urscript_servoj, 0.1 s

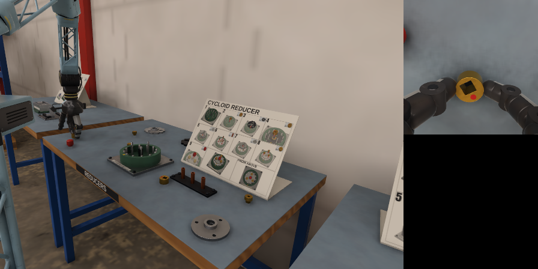R joints 17 51 22 106 -35 30 -14, 697 -3 33, 0 0 -100, 74 68 0, 28, tips 0 -28 176, 30 116 164, 0 23 178, -30 116 164. Torso joints 570. Camera -581 -553 432, 95 -8 -29, -7 -100 5
servoj([0.2970, 0.8890, 0.3774, 1.8563, -0.6185, 0.5171, -0.2407])
rq_move(208)
set_thumb([0.000, -0.028, 0.176])
set_index([0.030, 0.116, 0.164])
set_middle([0.000, 0.023, 0.178])
set_ring([-0.030, 0.116, 0.164])
set_torso([0.570])

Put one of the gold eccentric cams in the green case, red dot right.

servoj([0.3311, 0.8252, 0.3538, 1.9190, -0.5613, 0.4985, -0.1686])
rq_move(233)
set_thumb([0.000, -0.017, 0.173])
set_index([0.030, 0.110, 0.168])
set_middle([0.000, 0.005, 0.172])
set_ring([-0.030, 0.110, 0.168])
